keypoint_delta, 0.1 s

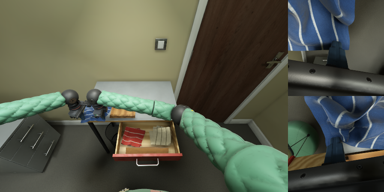R -280 701 462, 0 100 -2, -2 2 100, 0. L -420 702 457, 0 100 -3, -13 -3 -99, 0. Base. Head 0 46. Camera 1516, 0 72 69, 100 0 0

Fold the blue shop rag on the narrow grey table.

R500502490500499498500499498 L500502493500499498500500498
